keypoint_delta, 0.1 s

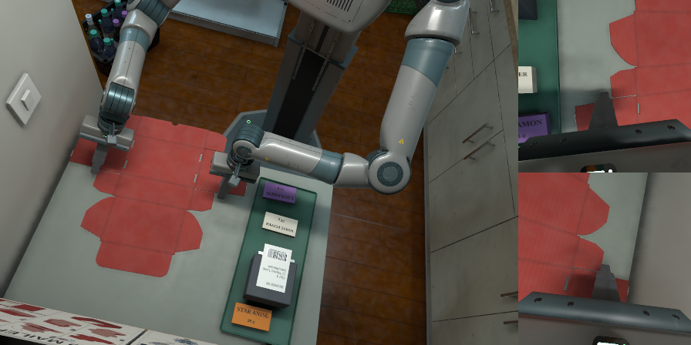R -322 1039 484, -35 87 -34, -94 -34 9, 0. L 48 1044 428, -19 97 -16, -98 -18 10, 0. Base. Camera 1909, 14 89 43, 99 -15 0

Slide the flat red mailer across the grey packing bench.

R504501518500500501500500501 L506501536501500499501500500 B500500500
